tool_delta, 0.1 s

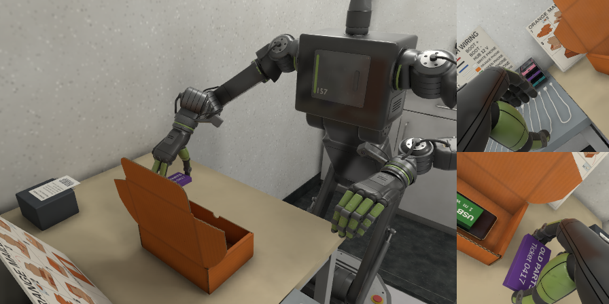R -156 495 826, 0 100 0, -67 0 -74, 80, tips 15 2 124, 24 96 126, 6 96 125, -10 43 56, -22 41 51. L 228 461 570, -42 85 -32, 68 53 51, 52, tips 15 -14 124, 21 -80 125, 4 -81 125, -12 -81 122, -27 -83 109. Base. Camera 1402, -1 44 90, 100 2 0

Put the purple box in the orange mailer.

R550522500499500499485t501517500i500494501m500492500r500500500l500500500 L500500500500500500500t500500500i500501500m500500500r500500500l500500500 B500500500
